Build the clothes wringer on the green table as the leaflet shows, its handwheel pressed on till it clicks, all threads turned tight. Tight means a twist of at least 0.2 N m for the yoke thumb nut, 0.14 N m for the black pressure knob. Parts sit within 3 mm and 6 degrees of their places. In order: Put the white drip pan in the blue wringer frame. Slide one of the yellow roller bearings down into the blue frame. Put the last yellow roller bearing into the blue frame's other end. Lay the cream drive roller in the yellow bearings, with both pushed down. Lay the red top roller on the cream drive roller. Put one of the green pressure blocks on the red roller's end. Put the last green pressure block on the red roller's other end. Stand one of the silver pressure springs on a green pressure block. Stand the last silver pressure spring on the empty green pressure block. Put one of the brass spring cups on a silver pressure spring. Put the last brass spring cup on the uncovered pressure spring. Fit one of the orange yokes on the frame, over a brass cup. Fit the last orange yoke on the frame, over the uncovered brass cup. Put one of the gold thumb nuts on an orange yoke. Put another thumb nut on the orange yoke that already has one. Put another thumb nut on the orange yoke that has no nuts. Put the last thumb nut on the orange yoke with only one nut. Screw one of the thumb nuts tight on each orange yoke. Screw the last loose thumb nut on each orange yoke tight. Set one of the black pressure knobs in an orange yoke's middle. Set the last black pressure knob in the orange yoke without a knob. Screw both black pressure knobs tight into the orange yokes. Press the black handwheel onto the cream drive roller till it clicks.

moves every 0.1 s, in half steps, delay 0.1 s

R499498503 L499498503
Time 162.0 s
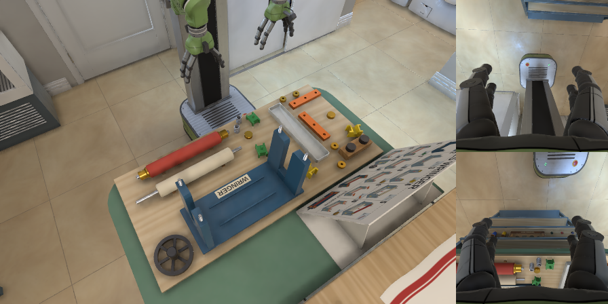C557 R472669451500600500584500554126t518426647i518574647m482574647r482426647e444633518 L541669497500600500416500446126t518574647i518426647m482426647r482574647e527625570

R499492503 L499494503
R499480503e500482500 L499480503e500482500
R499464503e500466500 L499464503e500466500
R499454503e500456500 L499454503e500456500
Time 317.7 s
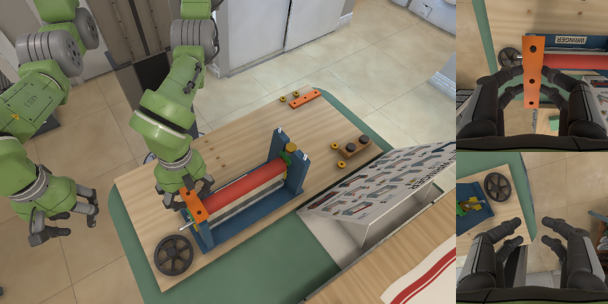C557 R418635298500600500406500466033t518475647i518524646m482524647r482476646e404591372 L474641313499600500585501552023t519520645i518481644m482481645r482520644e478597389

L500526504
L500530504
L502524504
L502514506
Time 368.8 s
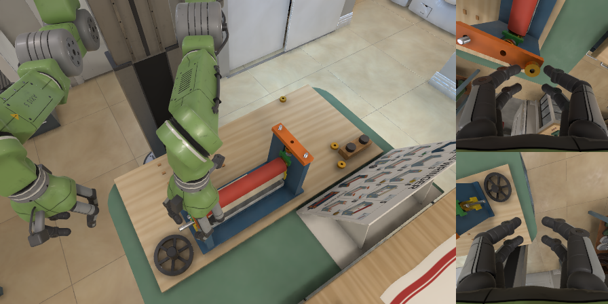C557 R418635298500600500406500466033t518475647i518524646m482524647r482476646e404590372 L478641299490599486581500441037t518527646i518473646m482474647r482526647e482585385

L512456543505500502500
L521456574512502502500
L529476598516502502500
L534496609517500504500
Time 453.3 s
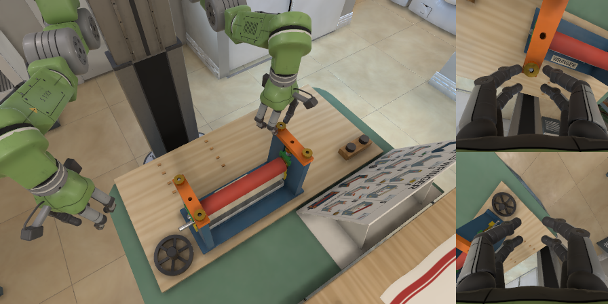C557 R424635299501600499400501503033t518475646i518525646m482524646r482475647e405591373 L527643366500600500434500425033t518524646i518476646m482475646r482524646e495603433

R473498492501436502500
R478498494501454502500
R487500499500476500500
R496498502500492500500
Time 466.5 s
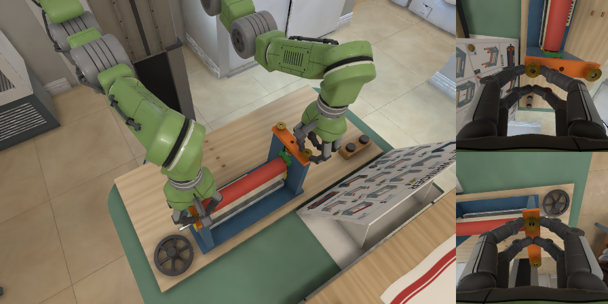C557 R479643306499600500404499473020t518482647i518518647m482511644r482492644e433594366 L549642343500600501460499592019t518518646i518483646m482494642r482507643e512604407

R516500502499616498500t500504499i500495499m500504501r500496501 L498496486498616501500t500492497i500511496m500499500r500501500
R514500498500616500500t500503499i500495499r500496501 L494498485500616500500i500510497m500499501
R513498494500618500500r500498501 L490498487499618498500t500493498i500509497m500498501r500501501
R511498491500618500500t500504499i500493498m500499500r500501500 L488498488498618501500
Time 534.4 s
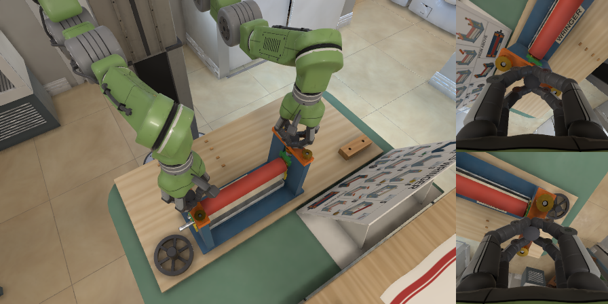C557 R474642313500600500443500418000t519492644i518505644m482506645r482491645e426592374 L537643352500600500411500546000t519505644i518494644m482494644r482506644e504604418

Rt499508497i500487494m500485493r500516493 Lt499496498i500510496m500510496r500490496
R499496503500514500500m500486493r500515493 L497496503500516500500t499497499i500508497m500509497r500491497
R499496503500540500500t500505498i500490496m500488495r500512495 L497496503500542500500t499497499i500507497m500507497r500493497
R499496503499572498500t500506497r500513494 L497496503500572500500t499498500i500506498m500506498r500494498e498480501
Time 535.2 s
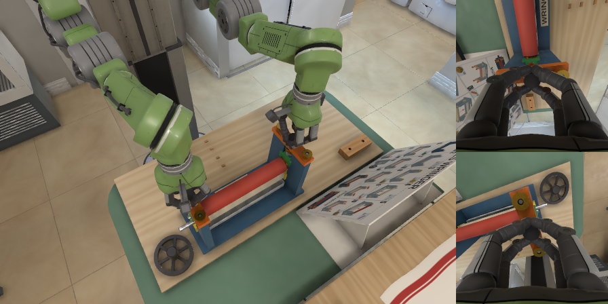C557 R474642313500600500400500494000t519494644i518504644m482506645r482493645e427597373 L537642352500600500481500598000t519506645i518492646m482493646r482507646e503599419

R500496500500618500500t499500500i500498499m500496498r500505498 L499498503500618500500i500502500r500499500
R500498500500616500500t500499501i500500499m500498499r500503499 L499498503500616500500t499501501i500501500m500501500
R498498501498616501500i500501500m500498499r500502499 L499498503500616500500t499501501r500499500
R498498501498618501500t500498501m500498500r500501500 L500498504500618500500i500500499m500500501r500500499
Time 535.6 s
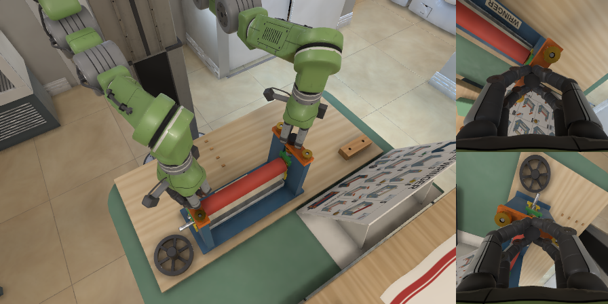C557 R474642313500600500430500571000t519493645i518506645m482508646r482492646e428602372 L537642352500600500562500579000t519507646i518492646m482492646r482508646e503595420

R498498501500618500500i500501501m500499500r500501500 L500500504500616500500t499502500r500501500
R498498501500618500500 L499500503499616498500
R498498501500618500500t499498501m500499500r500501500 L499500503501618497500e499492498
R498498501500616500500r500500499e506510493 L499498503502618499500i500500501m500499500e502500495
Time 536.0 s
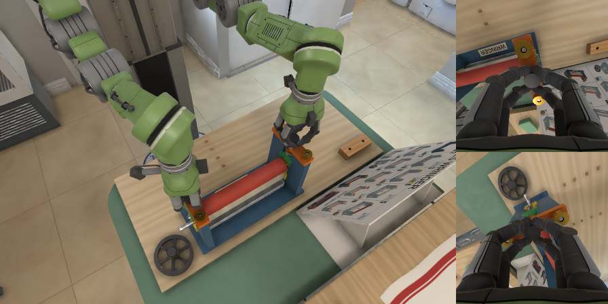C557 R474642313500600499508501600000t519492646i518507646m482509646r482492646e429606371 L537642352500600500600500505000t519507645i518492645m482492646r482508646e502592421

R498498501500616500500i500501501m500499500r500500499e502498495 L501498502502616499500e504504494
R498500501500618500500i500501500 L501500502500616500500
R498500501500618500500m500499499r500499500e504506494 L499500503500618500500e502500499
R498498501500616500500e502500495 L499500503500618500500e503504497
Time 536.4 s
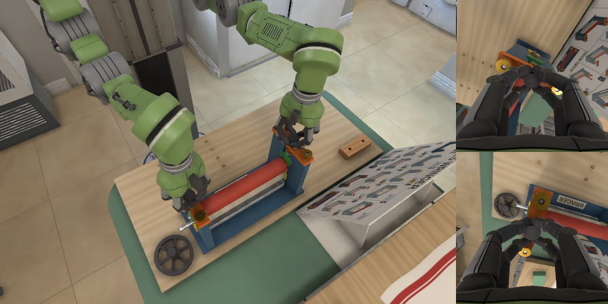C557 R474642313500600499581501559000t519492646i518507646m482509647r482492646e429607370 L537642353500600500569500428000t519508645i518492646m482492646r482508646e502592421

R498498501500616500500 L501498502500616500500
R498500501500616500500e502504495 L501498502500616500500e501500497
R498498501499618498500 L500500500499618498500
R498498501500616500500 L498500501499618498500e501502497
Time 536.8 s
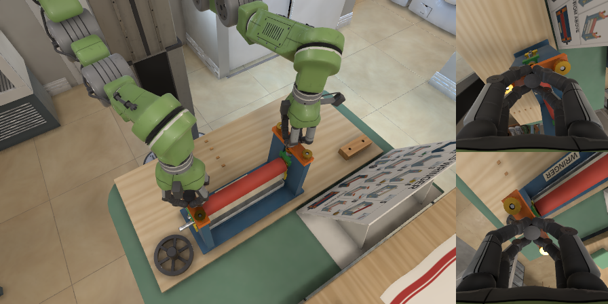C557 R474642313500600500598500478000t519492646i518507645m482509646r482491646e429608370 L537642353500600500492500400000t519508645i518492646m482492646r482508646e502592421

R498500501500616500500e503496497 L498498501500618500500e501506497
R498498501500616500500 L498500501500616500500
R498498501500618500500 L498500501500616500500e501498497
R498498501500608500500 L498498501500606500500
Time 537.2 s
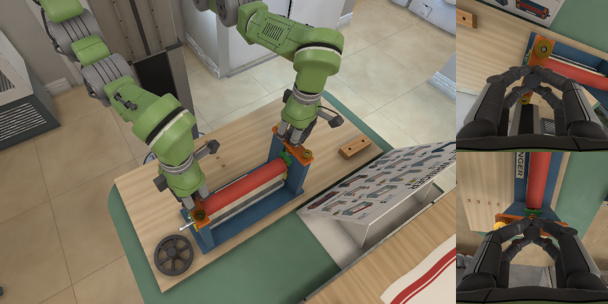C557 R474642313500600500548500412000t519491646i518507645m482508646r482491646e429608370 L537642353500600500419500441000t519508645i518492646m482492646r482508646e502592421

R498498501499588498500 L498500501500590500500
R498498501499560498500t500499500i500502501m500501500 L498500501500560500500t500502501i500499500m500499500r500501500
R497498503500528500500t500496500i500506501m500504500r500497500 L496498502500528500500t500505501i500496500m500495500r500504500
Rt500493501i500509502m500508501r500493501 Lt499509501i500492500m500492500r500508500
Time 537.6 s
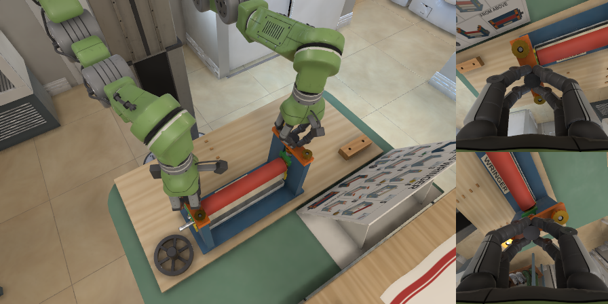C557 R474642313500600500504500400001t519491646i518507645m482509646r482491646e429608370 L537642353500600500401500483001t519508646i518491646m482491646r482509646e502590421

Rt500492501i500510501m500509501r500492501 Lt499509501i500491501m500491501r500509501
Rt500494500i500509501m500508501r500492501 Lt499507501i500492501m500493501r500509502
R499500503i500505500m500504500r500496500 Lt500503500i500496500m500497500r500504501
Ri500502500m500501500 Lt500501500m500499500
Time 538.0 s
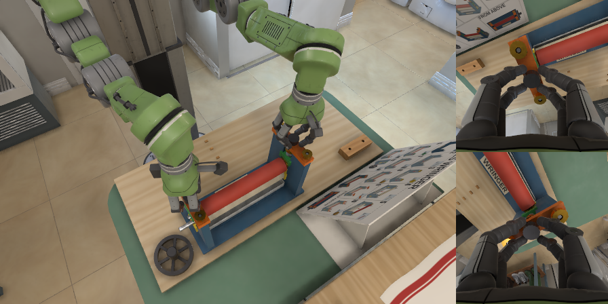C557 R474643313500600500504500400019t519482646i518518647m482518647r482482647e429608370 L537642352500600500401500483019t518518647i518483647m482483647r482518647e502590421

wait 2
Rr500501500
R496494502 L499494503
R496484502 L499486503
R499480503500486500500 L499480503499486498500
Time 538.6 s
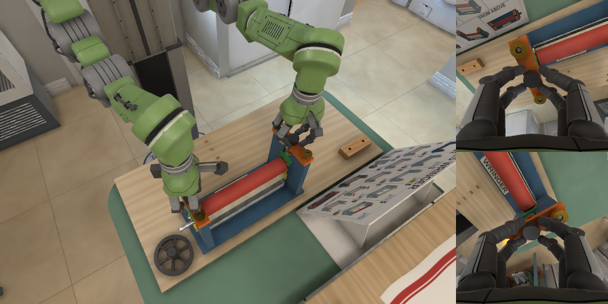C557 R474642313500600500504500400020t519482646i518518647m482518647r482483647e429607370 L537642352500600500401500483020t518518647i518482646m482483646r482518647e502589421

R499482503500458500500 L499482503499458498500
R497488503500428500500 L499488503500428500500
R497494503500402500500 L499494503498402501500
R498498501500388500500 L499498503500388500500
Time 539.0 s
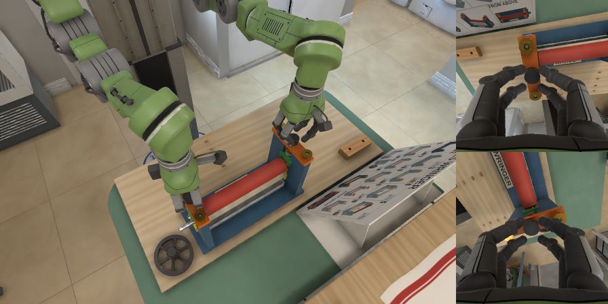C557 R474639313500600500541500409020t519482646i518518647m482518647r482483647e429603371 L537639353500600500415500448020t518518647i518482646m482483646r482518647e502591421

R498498501500384500500 L499500503500384500500
R499498503500384500500 L498500501500384500500
R499498503499384498500 L499500503500384500500
R499498503499384498500 L499498503500384500500
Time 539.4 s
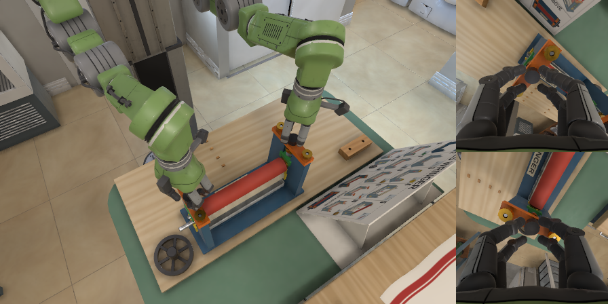C557 R474639313500600500595500470020t519482646i518518647m482518647r482483647e428599372 L537639352500600500483500402020t518518647i518482646m482483646r482518647e503596419

R499498503500384500500 L499498503500382500500
R499500503500384500500 L498498501500382500500e502512495
R499498503500382500500e500486500 L499498503500384500500e501502497
R496498502498382501500e501498497 L497498503500384500500e500498500
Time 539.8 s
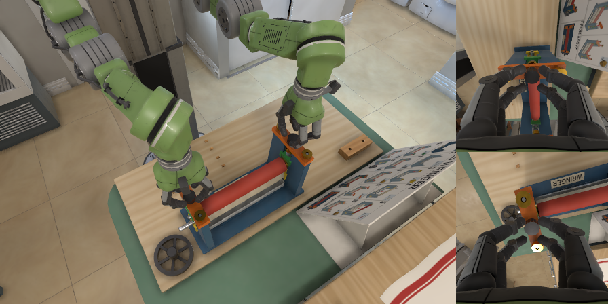C557 R474639313500600500585500552020t519482646i518518647m482518647r482483647e427595372 L537639352500600500563500423020t518518647i518482646m482483646r482518647e503598419

R497500503498384501500e502506499 L497500503500384500500e499500498
R499498503500384500500e504502498 L498498501500384500500e501500497
R499498503500384500500e505500496 L499498503500384500500e503500497
R498498501500384500500e503500497 L499498503500384500500e501500497
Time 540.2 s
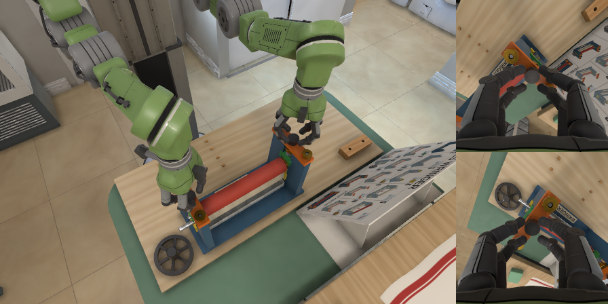C557 R474639313500600500516500599020t519482646i518518647m482518647r482483647e427595372 L537639353500600500600500496020t518518647i518482646m482483646r482518647e503598419

R498498501500384500500e503500497 L499500503500384500500e501500497
R499498503500382500500e504500498 L498500501500382500500e501500497
R499498503500382500500e501500497 L499498503500382500500e501500497
R497498503500384500500e504500498 L499498503500384500500e501500497
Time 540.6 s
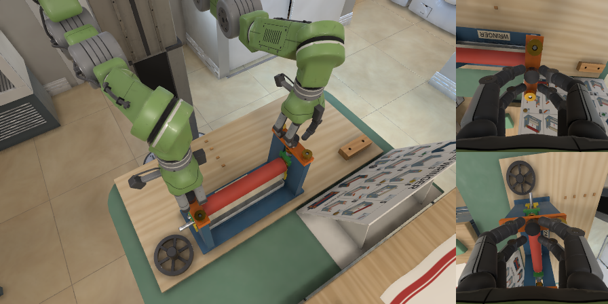C557 R474639313500600500436500577020t519482646i518518647m482518647r482483647e427595372 L537639352500600500568500573020t518518647i518482646m482483646r482518647e503598419

R497498503500384500500 L499498503500384500500e501502497
R499500503500382500500e500490500 L499498503498382501500e501502497
R499500503499382498500e501498497 L499498503497382499500e501500497
R499498503499384498500e499506498 L497500503500384500500e501500497
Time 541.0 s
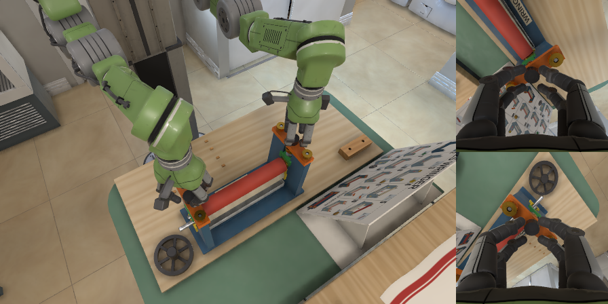C557 R474639313499600500400499502020t519482646i518518647m482518647r482483647e427594373 L537639353500600500489500599020t518518647i518482646m482483646r482518647e503599419

R498496501500384500500 L498498501500384500500
R498500501500394500500 L498500501500392500500
R499504503500412500500e499492498 L499506503500410500500e502516495
R499512503500440500500t500504500i500495500m500495500r500505500 L499510503500442500500t500495500i500504500m500505500r500494500
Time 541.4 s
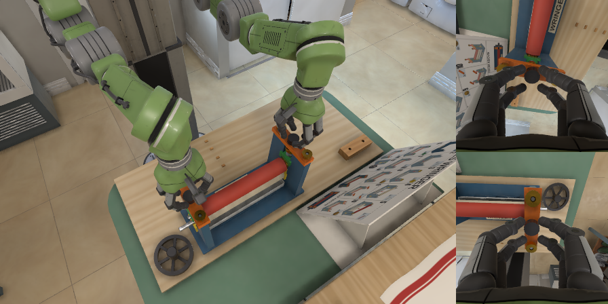C557 R474639313500600500428500430020t519482646i518518647m482518647r482483647e427592373 L537639352500600500421500562020t518518647i518482646m482483646r482518647e504601418

R499518503500472500500 L499516503500474500500
R497514503t500504500i500495500m500495500r500505500 L499514503t500495500i500504500m500505500
R496506502t500504500i500495500m500495500r500504500 Lt500496500i500505500m500505500r500496500
Rt500502500i500499500m500499500r500501500 Lt500497500m500503500r500497500
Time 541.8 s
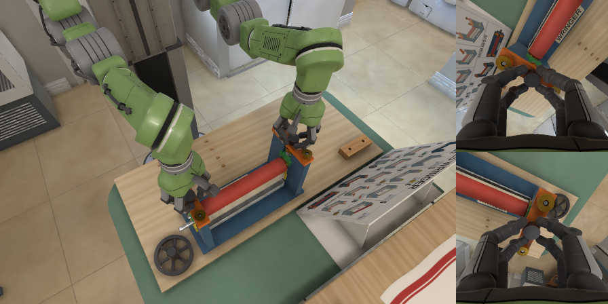C557 R474642313500600500443500418011t519486646i518513647m482513647r482487647e427594373 L537643353500600500411500546011t518513647i518486646m482487647r482513647e504604418

Rt500507497i500488495m500488495r500512495 Lt500493498i500509497m500509497r500489496
Rt500514493i500478488m500478488r500523488 Lt500489495i500516493m500516493r500483492
R499500503500516500500t500507497i500489495m500488495r500513495 L499498503499516498500t500496498i500505497m500506497r500493497
R501498502500542500500t499508497i500487494m500489495r500514494 L498498501499542498500t500495498i500505498m500505498
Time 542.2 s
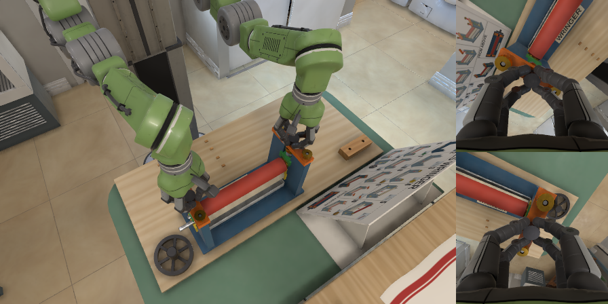C557 R474643313500600500442500419000t519492644i518507644m482504643r482494644e427594373 L537643353500600500412500547001t518509646i518491645m482493645r482507645e504604418

R499496503500572500500t499508496i500486493m500488494r500514493 L498496501500572500500m500505498r500494498
R501496502500596500500t499511495i500483492m500485492r500517491 L499498503501596502500i500506498m500506498
R501498502498612501500i500482491m500484492r500518491 L499498503500610500500m500507497r500492497
R501496502498618501500t500511495i500481490m500483491r500518490 L498498501500616500500m500506497
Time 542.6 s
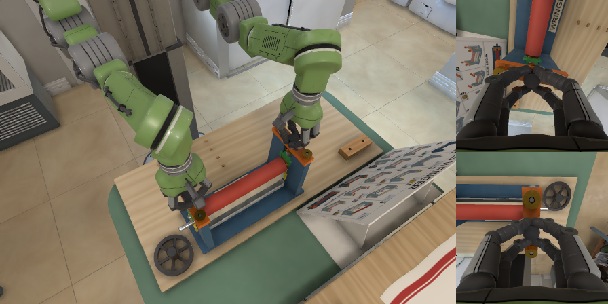C557 R474643313500600500407500462000t519493644i518506644m482504644r482495644e427598373 L537643353500600500451500587002t519508646i518490645m482493645r482507646e503601419

R500496500499618498500i500482491r500517491 L498498501500618500500t500497499i500505498m500505498r500494498
R500496500499616498500t499509496i500484492m500486493r500515492 L498498501500618500500t500498500i500504499m500503499r500496499
R500496500500616500500t499508497i500485493m500487494r500513494 L499498503500618500500t500499500i500502500m500502500r500497499
R500496500500616500500t499506497i500487494m500489495r500511494 L499498503500616500500i500501500m500501500r500498499
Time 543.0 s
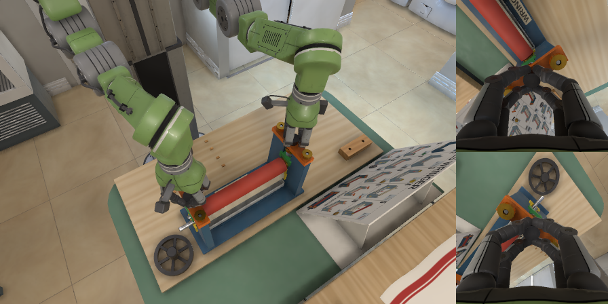C557 R474643313500600500411500545000t519494644i518506644m482504644r482496644e428602372 L537643352500600500534500594002t519508646i518490646m482493646r482508646e503597420

R498498501500618500500t499506498i500488495m500490496r500510496 L498500501500616500500t499500499m500501499
R498498501500618500500t499504498i500490496m500493497r500507497 L496500502502616499500i500501499m500500499r500499499
R497498499500618500500t499503499i500493497m500495498r500505498 L497498503502616499500
R497498499500616500500t499502499i500495498m500497499r500503498 L497498503500616500500r500499500
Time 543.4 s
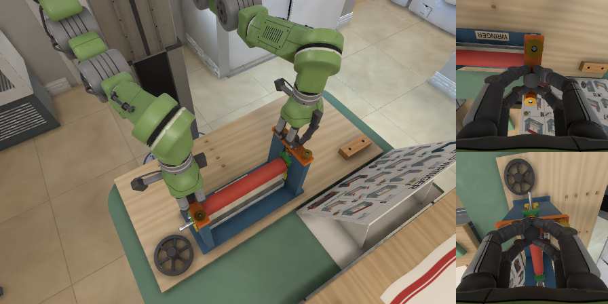C557 R474643313500600500476500597000t519493645i518507645m482505644r482495645e429607371 L537643352500600500593500536003t518509646i518490646m482492646r482508646e502593421

R498498501500616500500t499500500i500496499m500498500r500501499 L499498503500618500500t500497499i500504499m500504499r500495498e502496499
R498498501500618500500i500497500m500499500r500500499 L499498503500618500500t500494498i500509497m500509497r500490496
R498498501500618500500t500499500i500498499r500499500 L499498503500616500500t500493497i500510496m500509496e501502497
R498498501500618500500i500498499m500499500 L499498503499616498500t500495498i500508497m500507497e501504497
